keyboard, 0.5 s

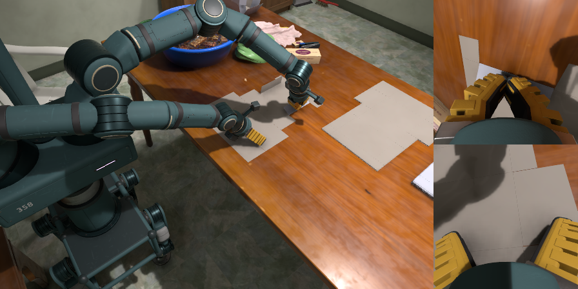R 120 785 745, 52 75 41, 62 0 -79, 87. L 314 765 873, 25 92 31, -76 39 -52, 0. Camera 793, 0 76 65, 100 0 0

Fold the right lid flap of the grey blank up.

R> r19 s4 x1 L> a3 r40 s1 z40
